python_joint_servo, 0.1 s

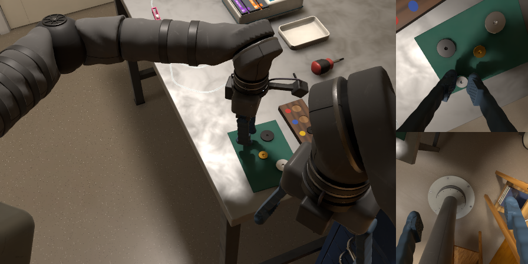R joints 106 37 -81 118 -113 124 -150, 399 -115 276, 0 0 -100, 19 -98 0, 124. L joints 75 32 -79 84 -139 111 -46, 595 177 38, 0 0 -100, -87 -50 0, 16. Camera 140 -214 847, 38 46 -80, 75 -67 -3
right.servo_j([1.852, 0.644, -1.413, 2.064, -1.969, 2.168, -2.618])
right.gripper.move(0.124)
left.servo_j([1.308, 0.566, -1.379, 1.458, -2.426, 1.936, -0.809])
left.gripper.move(0.016)

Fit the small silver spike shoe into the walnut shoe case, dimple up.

left.servo_j([1.315, 0.562, -1.384, 1.452, -2.424, 1.945, -0.813])
left.gripper.move(0.014)
